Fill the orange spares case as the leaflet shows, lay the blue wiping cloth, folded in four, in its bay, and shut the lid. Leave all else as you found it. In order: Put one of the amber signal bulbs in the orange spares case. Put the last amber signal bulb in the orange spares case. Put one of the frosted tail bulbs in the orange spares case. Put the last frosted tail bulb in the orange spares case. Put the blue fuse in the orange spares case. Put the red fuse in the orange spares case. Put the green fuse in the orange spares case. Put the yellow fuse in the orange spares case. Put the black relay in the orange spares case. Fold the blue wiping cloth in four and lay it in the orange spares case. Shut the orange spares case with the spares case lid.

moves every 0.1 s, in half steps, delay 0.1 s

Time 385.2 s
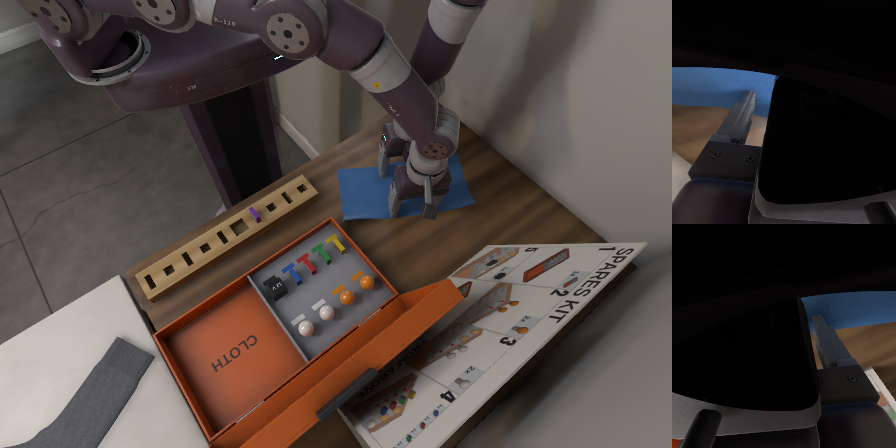C561 R538676355499600500599500516072e486574366 L533676381500600499401500483072e535549380

R497504501 L497502501
R497506501 L497504501
R498506499 L497504501
R497506501
hold
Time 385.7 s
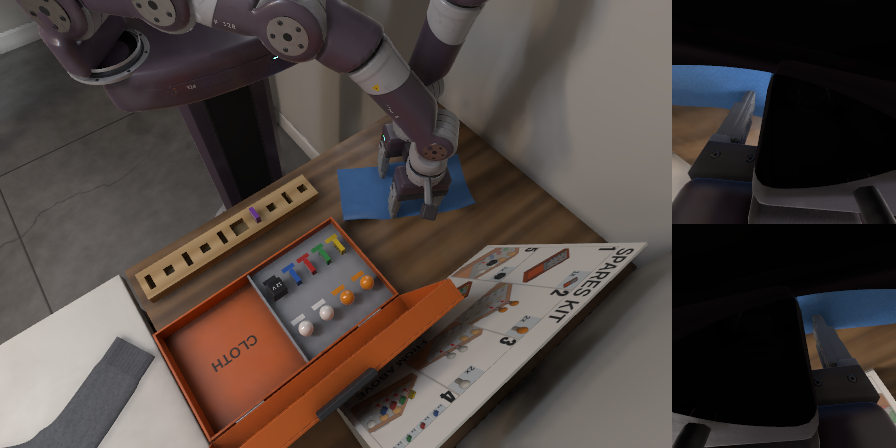C561 R538677355499600500599500516072e486575366 L533677381500600499401500483072e535549380

hold
R497506501500500500495 L499504502500500500495
hold
R497506501500500500495 L497504501500500500495
L497504501500500500495
R496506500500500500495 L497504501500500500495
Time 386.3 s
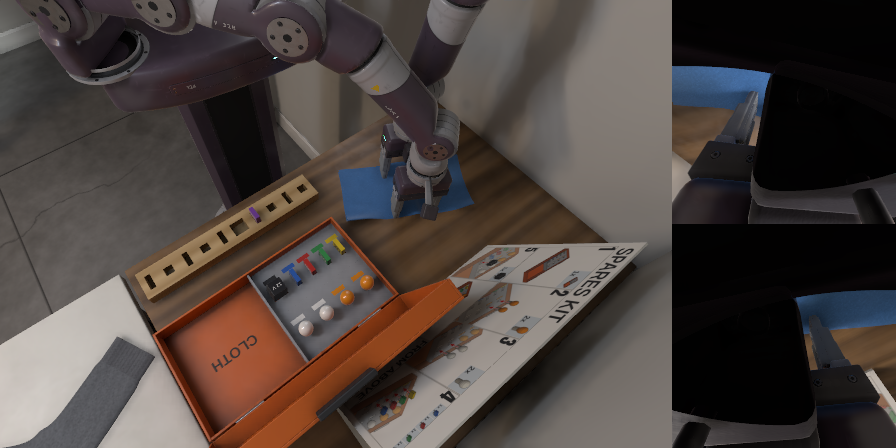C561 R538677355499600500599501516063e486575366 L533677381500600500401500483065e535549380

L497504501500500500495
R496506500500500500495 L497504501500500500495
L497504501498500499495
R496506500500500500495 L499504502498500499495
L499504502500500500495
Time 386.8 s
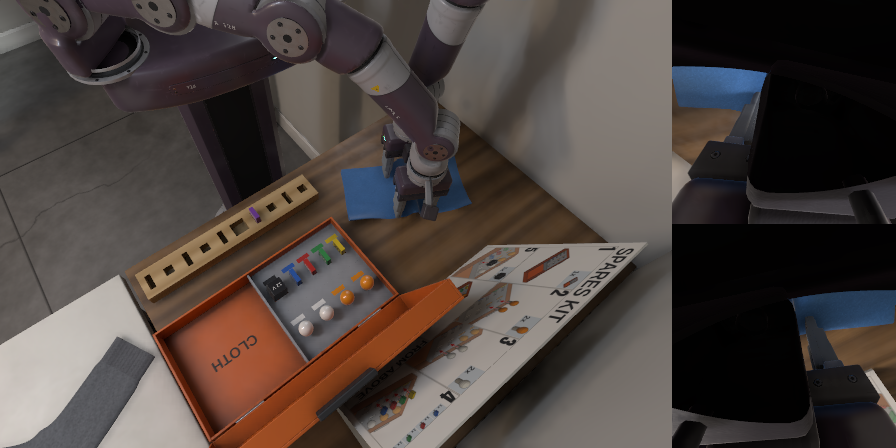C561 R538677355499600500599500516053e486575366 L533677381500600500401500483053e535549380

R495506501500500500495 L497504501500500500495
L497504501500500500495
R496506500500500500495 L497504501500500500495
L497504501500500500495
R496506500500500500495 L497504501500500500495
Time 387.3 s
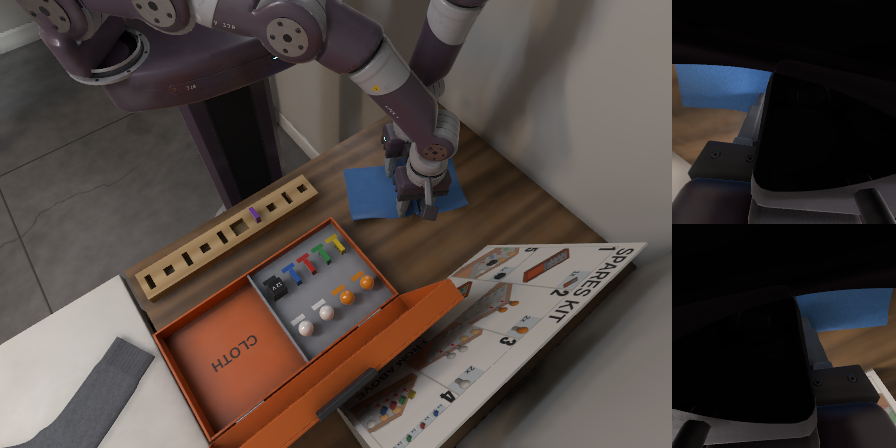C561 R538677355499600500599500516039e486575366 L533677381500600500401500483042e535549380

L499504502500500500495
R496506500500500500495 L499504502500500500495
L497504501500500500495
R496506502498500499495 L497504501498500499495
L497504501498500499495
